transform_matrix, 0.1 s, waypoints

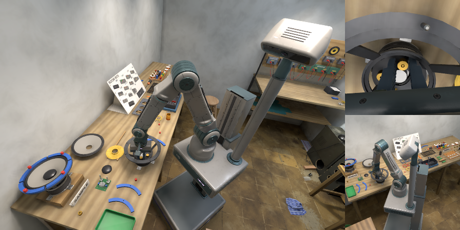R 367 -171 63, 0 0 -100, 85 -53 0, 20. Base. Camera 630 359 848, -52 -60 -62, -80 59 10
matrix: 0.528 0.850 0.003 0.367 0.850 -0.528 0.001 -0.171 0.002 0.002 -1.000 0.063; gripper: 0.020
base: 0.000 0.000 0.000

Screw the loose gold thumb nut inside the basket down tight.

matrix: 0.529 0.848 0.003 0.367 0.848 -0.529 0.001 -0.171 0.002 0.003 -1.000 0.063; gripper: 0.000
